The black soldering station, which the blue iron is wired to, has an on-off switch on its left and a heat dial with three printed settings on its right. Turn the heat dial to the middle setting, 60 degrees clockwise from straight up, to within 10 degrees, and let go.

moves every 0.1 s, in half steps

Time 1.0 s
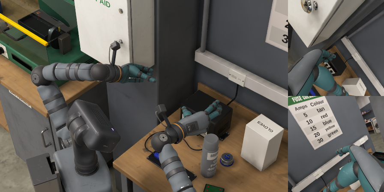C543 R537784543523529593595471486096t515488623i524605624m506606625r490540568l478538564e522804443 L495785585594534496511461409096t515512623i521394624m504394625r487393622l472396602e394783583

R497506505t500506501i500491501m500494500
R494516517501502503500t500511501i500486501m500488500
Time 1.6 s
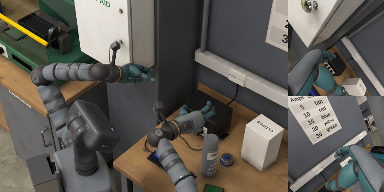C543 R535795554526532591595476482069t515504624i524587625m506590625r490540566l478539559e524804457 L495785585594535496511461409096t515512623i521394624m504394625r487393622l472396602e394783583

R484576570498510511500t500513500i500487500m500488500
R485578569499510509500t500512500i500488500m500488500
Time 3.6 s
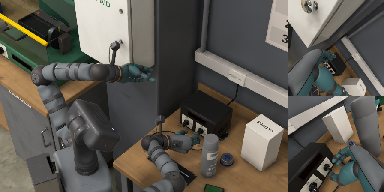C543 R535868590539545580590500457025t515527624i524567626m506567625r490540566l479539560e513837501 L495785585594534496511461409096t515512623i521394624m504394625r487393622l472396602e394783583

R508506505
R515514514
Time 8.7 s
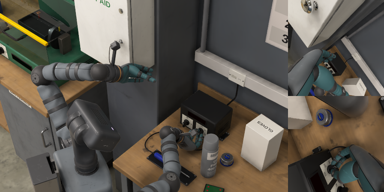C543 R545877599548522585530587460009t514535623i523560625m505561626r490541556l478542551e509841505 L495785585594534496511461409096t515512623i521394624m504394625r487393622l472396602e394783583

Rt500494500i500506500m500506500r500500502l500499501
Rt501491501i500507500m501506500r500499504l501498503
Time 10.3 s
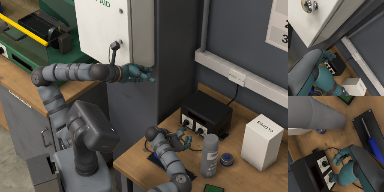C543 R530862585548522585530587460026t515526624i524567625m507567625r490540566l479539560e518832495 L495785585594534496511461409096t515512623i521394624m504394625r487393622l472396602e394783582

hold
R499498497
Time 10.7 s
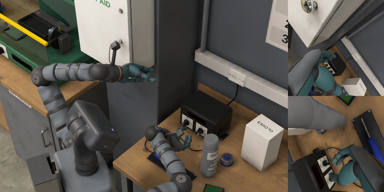C543 R530862585548522585530587460026t515526624i524567625m507567625r490540566l479539560e518831495 L495785585594535496511461409096t515512623i521394624m504394625r487393622l472396602e394783582

hold
hold
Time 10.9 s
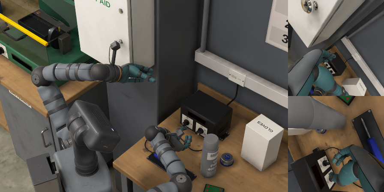C543 R530862585548522585530587460026t515526624i524567625m507567625r490540566l479539560e518831495 L495785585594535496511461409096t515512623i521394624m504394625r487393622l472396602e394783582

hold
hold
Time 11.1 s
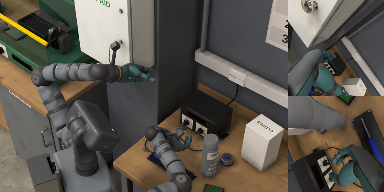C543 R530862585548522585530587460026t515526624i524567625m507567625r490540566l479539560e518831495 L495785585594535496511461409096t515512623i521394624m504394625r487393622l472396602e394783582

hold
hold
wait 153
done
